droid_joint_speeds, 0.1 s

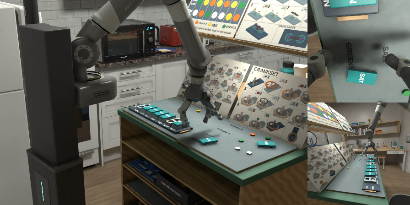R joints 32 38 5 116 -12 30 -16, 479 -218 88, 0 2 -100, 96 -27 -1, 87, tips 0 -57 176, 30 116 164, 0 54 178, -30 115 166. Torso joints 917. Base. Camera -734 -1243 702, 65 69 -32, 73 -68 0

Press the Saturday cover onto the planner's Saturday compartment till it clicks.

[0.37, 0.22, -0.07, -0.32, 0.03, 0.10, -0.22, 0.42, 0.000, 0.000, 0.000, 0.000, 0.024, -0.020, 0.000, 0.000, 0.000, 0.000, 0.009, -0.009, 0.000, 0.000, 0.000, 0.00]
